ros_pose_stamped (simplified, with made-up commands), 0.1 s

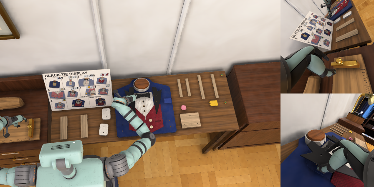R 547 -351 926, 42 4 -91, 14 -99 2, 33, tips 13 8 104, 12 69 105, 6 38 53. L 398 341 1001, 0 0 -100, -61 79 0, 21, tips 13 -16 105, 13 -62 106, 6 -36 62. Base. Camera -231 -275 2761, 40 -7 -91, -10 -99 3
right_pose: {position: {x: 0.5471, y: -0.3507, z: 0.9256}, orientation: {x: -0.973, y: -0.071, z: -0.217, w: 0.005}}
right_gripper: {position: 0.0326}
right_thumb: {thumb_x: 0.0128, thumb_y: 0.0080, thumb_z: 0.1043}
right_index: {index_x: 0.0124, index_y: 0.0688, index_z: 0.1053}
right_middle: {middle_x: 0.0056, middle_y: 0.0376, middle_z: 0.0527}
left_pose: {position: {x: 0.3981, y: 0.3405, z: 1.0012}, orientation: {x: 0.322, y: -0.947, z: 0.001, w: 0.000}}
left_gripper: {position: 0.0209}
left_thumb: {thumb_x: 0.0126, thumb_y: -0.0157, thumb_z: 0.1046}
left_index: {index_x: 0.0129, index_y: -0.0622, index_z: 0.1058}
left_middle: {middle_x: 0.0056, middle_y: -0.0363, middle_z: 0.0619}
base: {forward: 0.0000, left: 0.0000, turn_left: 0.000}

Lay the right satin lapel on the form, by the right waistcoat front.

right_pose: {position: {x: 0.5475, y: -0.3452, z: 0.9140}, orientation: {x: -0.973, y: -0.071, z: -0.218, w: 0.005}}
right_gripper: {position: 0.0171}
right_thumb: {thumb_x: 0.0131, thumb_y: 0.0166, thumb_z: 0.1044}
right_index: {index_x: 0.0131, index_y: 0.0605, index_z: 0.1054}
right_middle: {middle_x: 0.0056, middle_y: 0.0376, middle_z: 0.0526}
left_pose: {position: {x: 0.3980, y: 0.3407, z: 1.0013}, orientation: {x: 0.322, y: -0.947, z: 0.001, w: 0.000}}
left_gripper: {position: 0.0211}
left_thumb: {thumb_x: 0.0124, thumb_y: -0.0158, thumb_z: 0.1047}
left_middle: {middle_x: 0.0056, middle_y: -0.0364, middle_z: 0.0620}
base: {forward: 0.0000, left: -0.0001, turn_left: 0.000}
